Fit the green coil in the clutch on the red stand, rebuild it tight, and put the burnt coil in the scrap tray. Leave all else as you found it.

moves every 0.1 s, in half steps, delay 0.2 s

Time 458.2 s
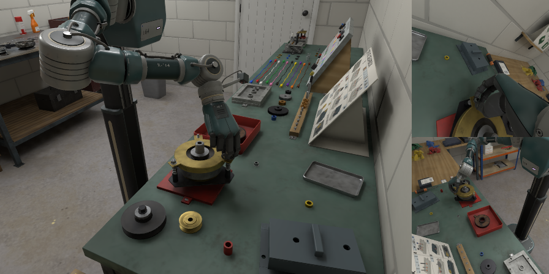C530 R509604402500600500526500403000t513539624i524559625m506548624r489543555l478542550e427536390

R506500499499618498500t505509498i499495499m500502501e578528531
R505498497499590498500t500501500i500499500m500501500e558498518
R505498497499558498500t500499500i500501500e537478507
R503500496499528498500t500499499i500502499m500502500
Rt501499499m500503500e508484498
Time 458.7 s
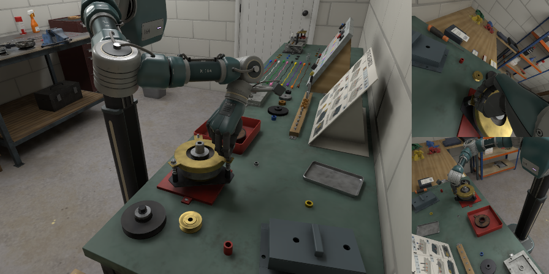C530 R510604403499600500438500422001t512538624i524560625m505548624r489543555l478542550e449543397

Rt501498500i500503500m500504501
R502498499499492498500t502492500i500507501m501515502r500499502l500499501e499482494
R502498499499476498500t503491500m501520502r500498506l501498505e488482490
R501498497499446498500t502494501i500503501m501521503r500499504l501498504
R500498500501410497500t501498500i499499500m501516502r500499507l501498506
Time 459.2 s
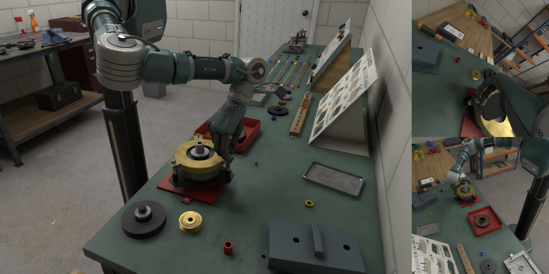C530 R510604403499600500436499423013t513532624i524566625m505554623r490542556l478541551e451539397

R497498504502384499500t500501500i499497500m500501501e425466470
R494496505500374500500t500501500m500495500r500499505l501500504
R495498504500372500500m500493500l501500502
R497500504500372500500l500500501
R499500503501374497500
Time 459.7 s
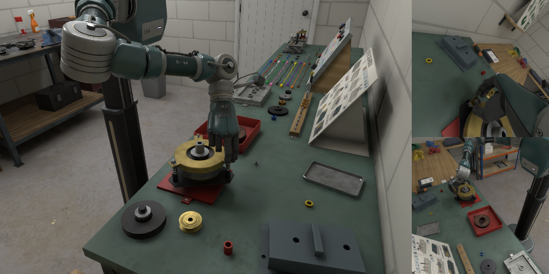C530 R510604402499600500516500401023t515529624i523565625m506567625r490540565l479539559e438532391

R497498504501382497500
R497498504501392497500
R499498503502410499500
R501498502502426499500
R500496500502436499500
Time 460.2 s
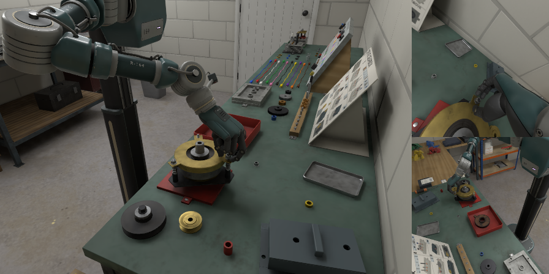C530 R509604402499600499592501461021t515529624i523565625m506565625r490540566l478539559e414526389

R500498500501438497500e499480498
R500498500501440497500
R500498500499440498500
R499498503500440500500
R500498504500440500500e518520500
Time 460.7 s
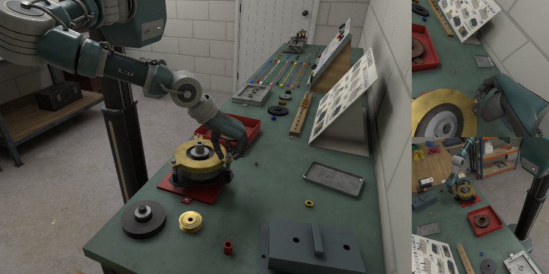C530 R510604401499600500599501515021t515529624i523565625m506565625r490540566l478539559e411522388

R500498504500432500500
R498500505500418500500
R500498504500406500500
R500500504500392500500
R502498504500380500500
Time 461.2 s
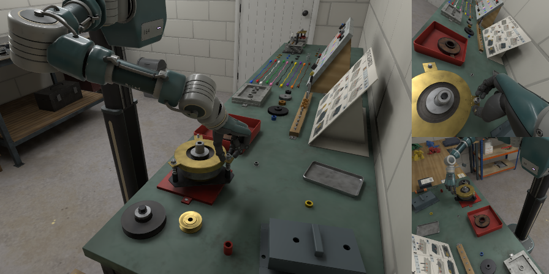C530 R509604401499600500573501569021t515529624i523565625m506565625r490540566l478539559e417526388

R500498504500372500500e614518520
R500498504500370500500
R499498503500370500500e616500532
R499500503498370501500t500502500i500498500m500498500
R498498501496370500500t500505500i500496500m500495500
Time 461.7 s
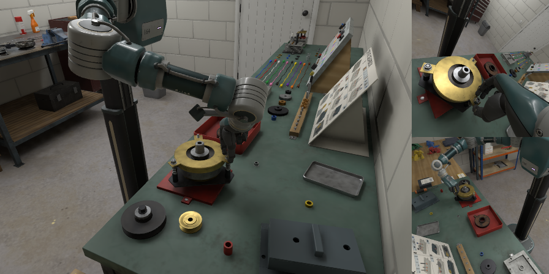C530 R510604402500600501477499597021t515529624i523565625m506565625r490540566l478539559e441531392

R499498503496374500500i500496500m500495500e565490528
R498498501496398502500t500505500i500495500m500495500
R498498501498426501500t500505500i500495500m500495500
R498500501498460501500i501500500m500495500
Ri500501500m500495500
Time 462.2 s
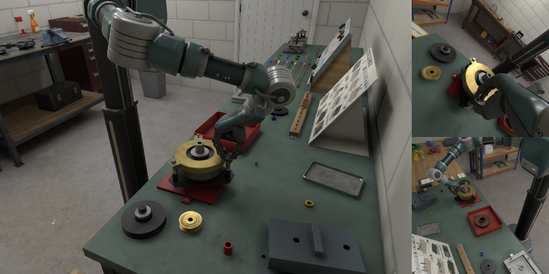C530 R510604402500600500406500534011t515534624i524560626m506559625r490540566l478539559e459529398

Rt501504499i499497499m500499499
Rt501509497i499494499m500497498r500500498l501501499
Rt501513495i499492497m499495496r500500497l501501497
Rt501510496i499494498m499495497
R498498501500502500500t501509497r500500497l501500498
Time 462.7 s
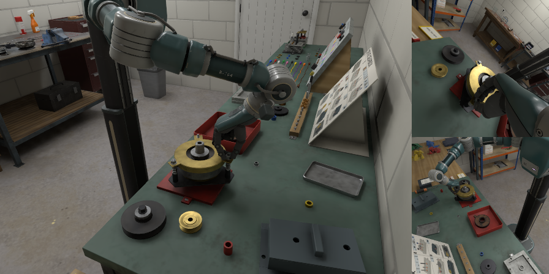C530 R510604402499600500403499523006t515537624i524559626m506557625r490540565l479539559e460529399

R497498504500518500500i499496499m500495498r500500497l500500498
R497498504500540500500l500500498
R497498504499576498500r500500497l500500498e480508490
R499498503499606498500r500501497l500501498
R498498501500624500500e446508475
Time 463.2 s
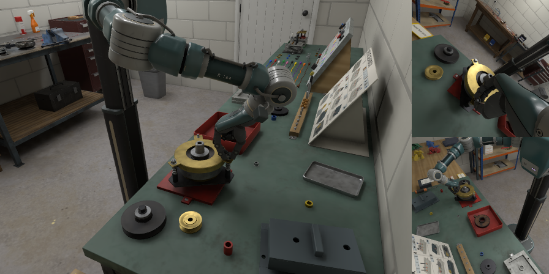C530 R510604402499600500408499540005t515537624i524558625m506556625r490540561l479540555e459530399

R496500502500628500500r500501498l500501498
R497500504500628500500
R497498504500628500500t501511496i499495498m500495498r500501498l500501498e392496470
R497498504500628500500t501513496i499494498
R497498504499626498500m500494497r500501499
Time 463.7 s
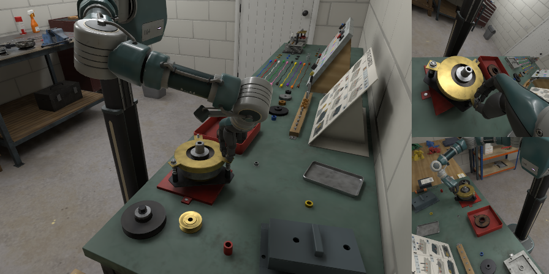C530 R510604402499600500490500600005t515537624i524558625m506556625r490541557l478541552e443531392

R498498505499614498500r500502499e403478489
R498498505499600498500
R500500504500590500500
R500498504500578500500e460478500
R500498504500566500500
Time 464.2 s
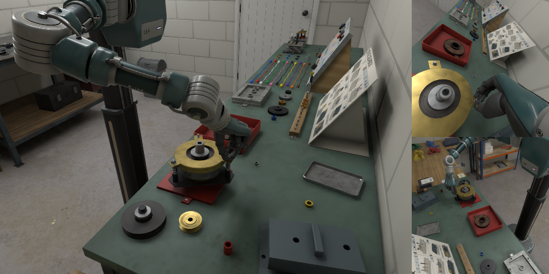C530 R509604401499600500577501563005t515537624i524557625m506556625r490543556l478542551e419527388

R500498504500560500500t502512496m500495498
R500498504500558500500t502511496i499496498
R501498506500558500500t502512496i498495498
R501498506500560500500t502511496e496498500
R501498506500562500500t502512496
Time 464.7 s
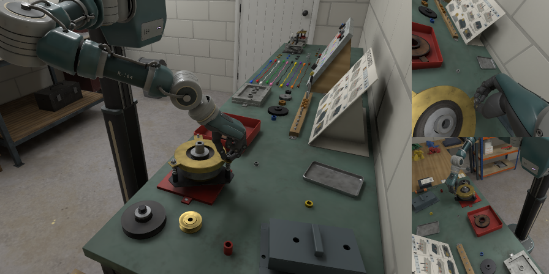C530 R509604401499600500599501513005t515537624i524557625m506556625r490543556l478542551e411523388

R501498506500562500500t502514495i499494498m500494497
R501498506500570500500
R501498506500584500500
R503498505500598500500e557518499
R503500505500612500500
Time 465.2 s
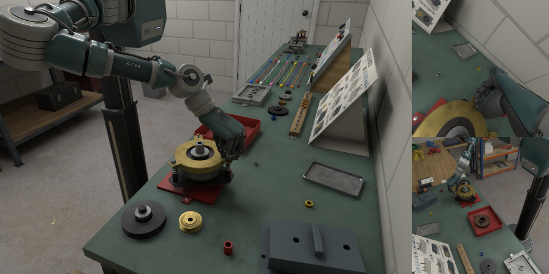C530 R509604402500600500591500458005t514537624i524557625m507556625r490543556l478542551e412524388

R504498503499622503500
R504498503501628502500e611532517
R504498503501630502500
R502498504498630501500
R501498502499628503500t503511496i499497499m499495498e585536532
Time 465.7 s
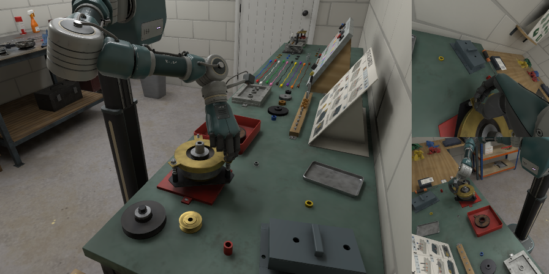C530 R510604402501600501515500401005t514536624i524556625m507557625r490543556l478542551e432531390

R501498502501604502500t502504499i500499500m500498499
R501498502501574502500t500499500i500501500m501500500
R499498503501540502500t500498500i500501500m501501500
Rt501498500i500502500m500501500
R499498503501502502500t501498500i500503500m500502500
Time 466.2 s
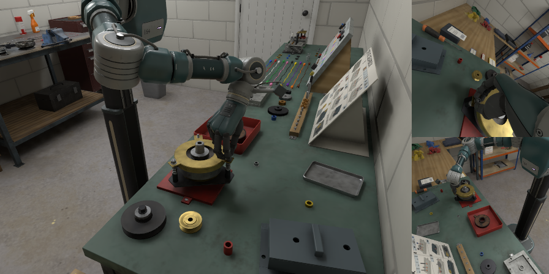C530 R510604402500600499434500425008t513535624i524557625m507558625r490543556l478542551e450538396

R497498504500496500500t501495500i500505500m500505500r500499501l500500501
R497498504500480500500t501495500i500505500m500506499r500498504l500498504
R497498504500462500500m499506499r500499503l500499503
R497498504500428500500i500502500m499502500r500498506l501498505e463474480
R497498504500396500500r500499504l501500503
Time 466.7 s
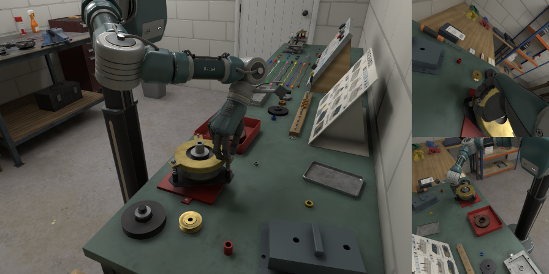C530 R510604402500600500438500421019t514530624i524563625m507564625r490542558l478541553e451539396

R497498504500376500500r500500504l500500503
R497498504500372500500r500500502l500500502e401464471
R497498504500372500500t501500500r500500502
R497498504500372500500r500500502l501500501
R497498504499378498500r500500502l501500501
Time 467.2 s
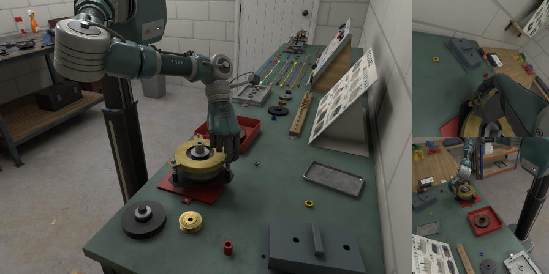C530 R510604402499600500527500404021t514529624i524564625m506565625r490541564l478540558e435531390

R498498501499386498500e416466497
R498498501501402497500r500499501
R500498500502420499500l500499501
R500500500502434499500
R500498500502438499500
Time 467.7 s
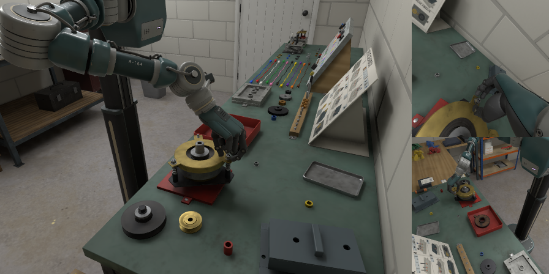C530 R509604402499600500595501467021t515529624i524564625m506565625r490540566l479540559e414524388

R500498500501440497500
R500498500499440498500
R499500503498442501500e519492497
R500498504500442500500
R500498504500440500500
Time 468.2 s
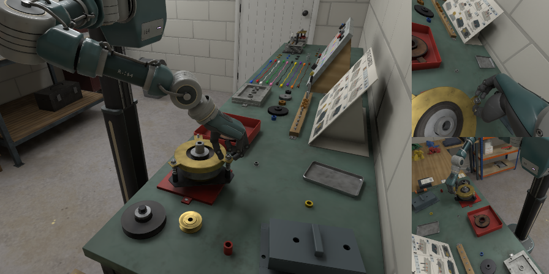C530 R509604401499600500598501519021t515529624i524564625m506565625r490540566l479539560e412521388

R497498504500428500500
R500498504500416500500e551516500
R500498504502406499500
R502498504502392499500
R500498504500380500500e603518514
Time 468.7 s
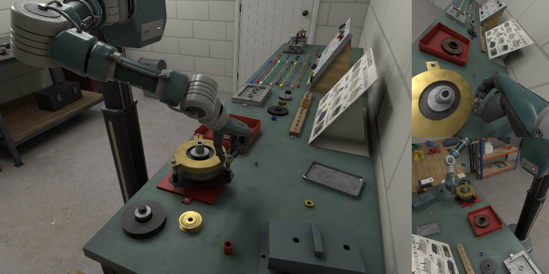C530 R509604401499600500569501572021t515529624i524564625m506565625r490540566l479539560e419523388

R500500504500372500500
R500500504500370500500e620508530
R499500503498370501500
R499496503497370499500
R497498504498372501500e579494535
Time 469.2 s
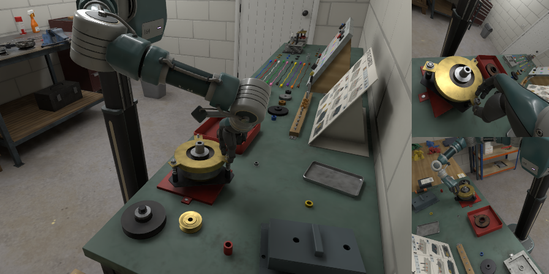C530 R510604402500600501473499596021t515529624i524564625m506565625r490540566l479539560e444527392

R499500503498378501500t500502500i499498500m500497500
R498498501496402502500t500504500i499496500m500496500
R498498501496432500500m500496500e523490511
R497500499497466499500t500504500i500496500m500495500
R498502501t500503500i500496500m500496500
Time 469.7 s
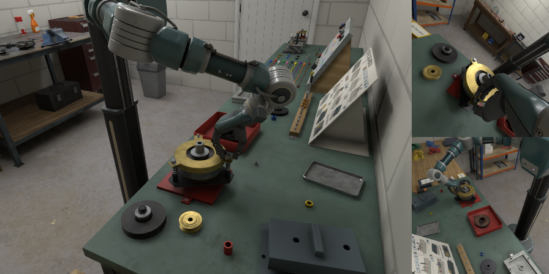C530 R510604402499600500405499532016t515531624i523562625m506562625r490540566l479539560e461526399

Rt500503500i500496500m500495500
Rt500504500i500498500m500495500
Rt500499500i500501500m500498500
Rt500504499i500497499m500498499r500500499l500500499
Rt501509497i499495498m500497497r500500497l501500497
R499500503500512500500t500506498i499496499m500498498
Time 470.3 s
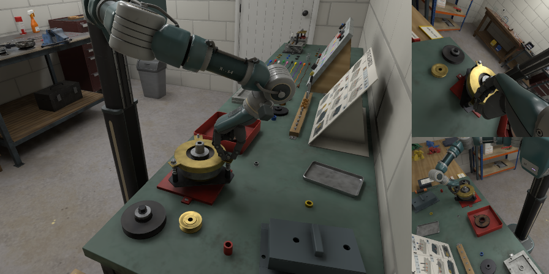C530 R510604402500600500403500523009t515534624i524559625m506557626r490540566l479539560e461525399

R499500503500532500500t501506498i499496499m500497498r500500497l501501497
R499498503500566500500t501507498r500500497l501500497
R497498504500598500500t502508497i499495498m500496498r500500497l500500498e468512485
R496500502500620500500r500500497l500500498
R496500502500626500500t502508498r500500497l500500498e430506470
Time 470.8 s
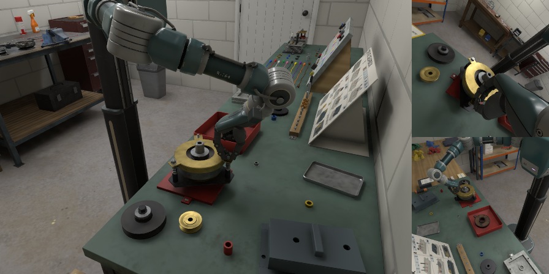C530 R510604402500600500414500551007t515536624i524558625m506557625r490540562l479539555e460526398

R497498504500628500500t502509498i499495499m500496499l500501498
R497498504500628500500t502511497i499494498r500501498l500501498e397498468
R497498504499630498500t502512496i499493498m500495498
R497498504499628498500t502513496r499501499l500501499e385484478
R497498504499618498500t503513496r499501499
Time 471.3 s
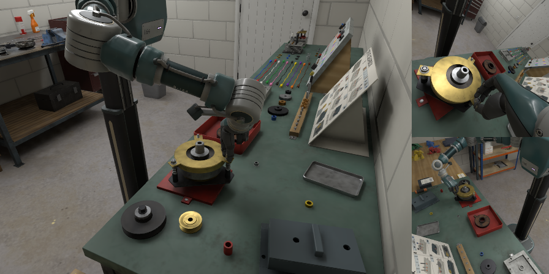C530 R510604402499600500505500600006t515536624i524557625m506556625r491540558l479540552e441527391

R498498505499604498500l500501499
R498498505499594498500m499494497r500501499l500501499e438474497
R498498505499578498500
R498498505499564498500
R498498505500554500500t504511496m500495498r500502499
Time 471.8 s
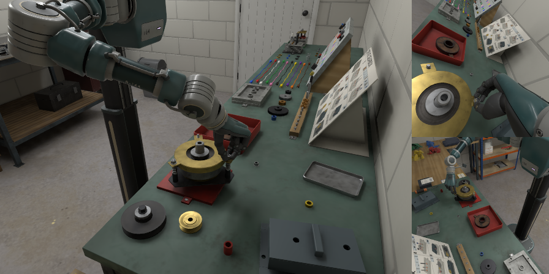C530 R509604401499600500584501554005t514536624i524557625m506556625r490541557l478542551e418522388

R498498505500552500500t503510497m500496499e488484499
R499498507500552500500t503508498i498494498m500497499
R499498507500554500500
R499500507500556500500t503510497
R500500504500558500500t504512496i499494498m500496498
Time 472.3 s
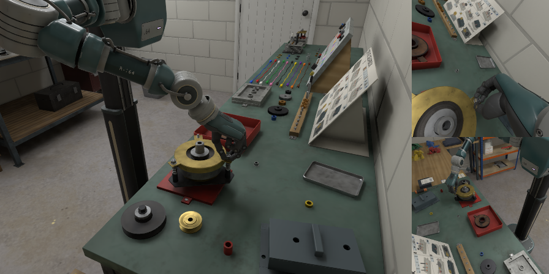C530 R509604402499600500599501511006t515535624i524557625m506556625r490543556l478542551e414518388

R500500504500558500500t504514495i499493497m500495497e509512500
R500500504500566500500
R500498504500584500500
R501498506500600500500t503513496e563516501
R503498505500614500500
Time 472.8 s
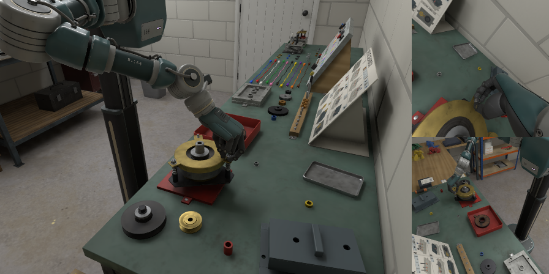C530 R509604402500600500591500459006t515536624i524557625m506556625r490543556l478542551e414520388

R504498503498624501500
R502498504499630503500e613522516
R502498504499630503500
R501498502499630503500
R501498502499626503500t503511496i499495498m500496498e582534531
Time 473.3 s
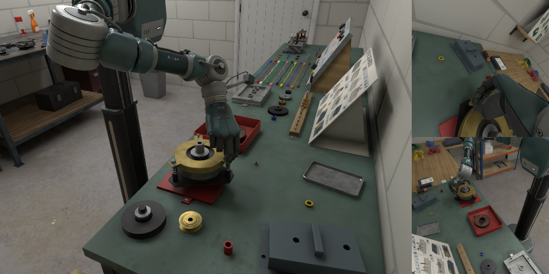C530 R510604402501600500514500401006t515536624i524557625m506556625r490543556l478542551e435525390

R501498502501604502500t501504499i500498500m500498500
R499498503501574502500t500499500i500501500m500501500
R497498504501540502500i500502500
R498498505t500498500i500503500m500501499
Rt500498500i500504500m500501499
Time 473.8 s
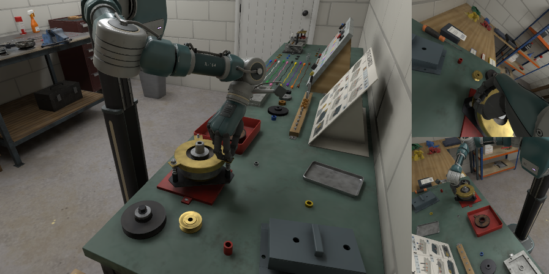C530 R510604402500600499434500425008t515534624i524556625m506559626r490543556l478542551e452532396

R500496504500496500500t500495500i500506500m500505499r500499501l500500501
R499496503500482500500m500506500r500498504l500499504
R497496504500462500500r500499503l501497504e484482490
R496498502500426500500i500502501m500502501r500498506l500499504
R496498502500394500500r500499504
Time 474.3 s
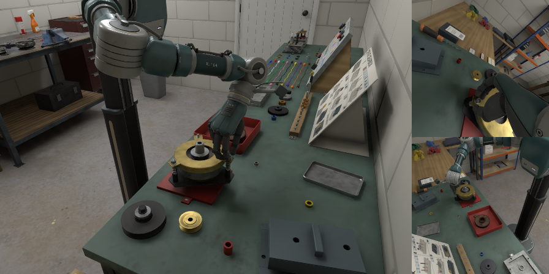C530 R510604402500600500438500422019t515530624i524563625m506564625r490542558l478541553e453532396

R496498502500376500500m500499500r500500504l500500502e420474473
R497498504500372500500r500500503
R497498504500372500500l500500502e393470477
R497500504499372498500r500500502l500500502
R497498504499376498500r500500501
